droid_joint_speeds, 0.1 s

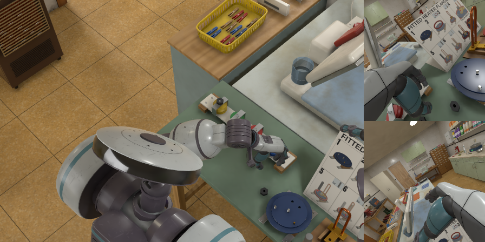R joints 58 75 -7 131 -110 62 -77, 618 -284 1386, 43 77 -47, 87 -50 -2, 119, tips 21 -14 152, 30 130 154, 6 130 155. L joints 47 26 -43 122 25 -87 28, 594 -8 904, 0 -1 -100, -89 45 0, 46, tips 22 -24 153, 34 -91 155, 8 -91 155. Torso joints 504. Camera -258 -520 2547, 39 44 -81, 68 -73 -6

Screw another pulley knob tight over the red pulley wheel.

[-0.01, 0.01, 0.01, 0.00, 0.00, -0.01, 0.00, 0.00, 0.000, 0.000, 0.000, 0.000, 0.000, 0.000, 0.000, 0.000, 0.000, -0.20, -0.20, -0.13, 0.12, -0.66, -0.35, 0.58, 0.61, 0.000, 0.000, 0.000, 0.000, 0.000, 0.000, 0.000, 0.000, 0.000, 0.000]
